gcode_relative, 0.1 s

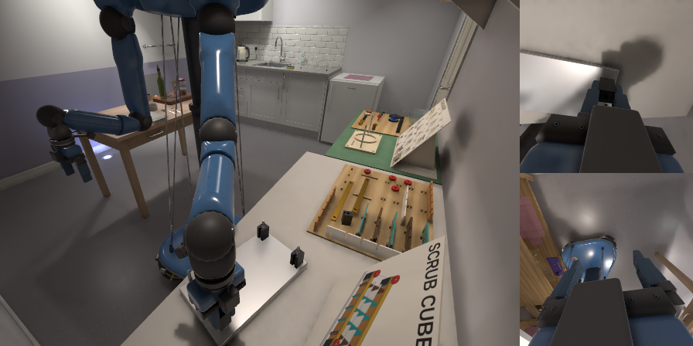R 395 -237 915, 0 0 -100, 0 -100 0, 94. L 581 520 898, 0 1 -100, 93 -35 0, 27. Base. Camera 786 699 1400, -77 -36 -53, -43 90 1

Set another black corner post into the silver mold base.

T2 G91 G1 X0.1 Y0.2 Z-2.1 A0.0 B0.0 C0.0 S0.4
